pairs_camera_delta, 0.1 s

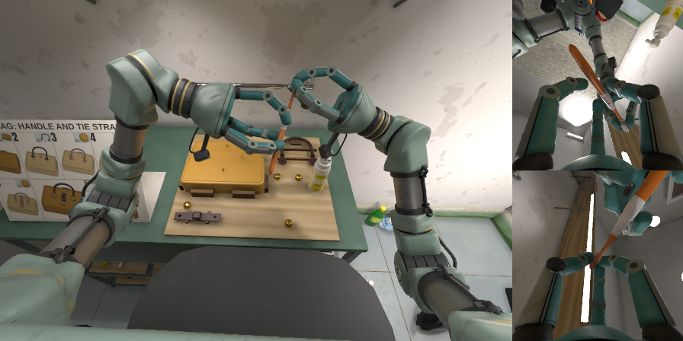R 77 -159 408, -90 -41 -15, 20 -8 -98, 6, tips 0 -15 146, 6 7 144, -5 7 143. L 38 -67 395, 93 31 19, -21 3 98, 34, tips 0 25 147, 22 -13 147, -21 -12 146. Base. Head 3 51. Camera 623, 0 -62 -78

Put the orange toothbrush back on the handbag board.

R: position x=+0 y=+0 z=+0 grip=-6 thumb thumb_x=+0 thumb_y=+17 thumb_z=-9 index index_x=-12 index_y=-10 index_z=-9 middle middle_x=+12 middle_y=-11 middle_z=-9 | L: position x=+0 y=+0 z=+0 grip=-5 thumb thumb_x=+0 thumb_y=-5 thumb_z=+0 index index_x=-5 index_y=+3 index_z=+0 middle middle_x=+3 middle_y=+2 middle_z=+1 | base forward=+0 left=+0 turn_left=+0.0
